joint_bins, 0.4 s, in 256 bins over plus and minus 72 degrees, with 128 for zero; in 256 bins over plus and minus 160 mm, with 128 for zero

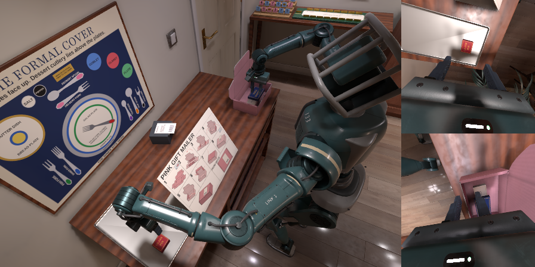R joints 116 44 -116 103 106 -79 -45, 460 -209 173, 1 0 -100, 99 13 1, 32. L joints 118 79 -108 59 90 -101 -104, 390 652 217, 0 0 -100, -99 -12 0, 76. Torso joints 381. Base. Camera 26 682 978, 47 -45 -76, -78 -62 -11

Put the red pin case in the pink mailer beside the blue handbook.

128 128 128 128 128 128 128 75 106 128 118 124 141 157 124 176 129 128 128 128
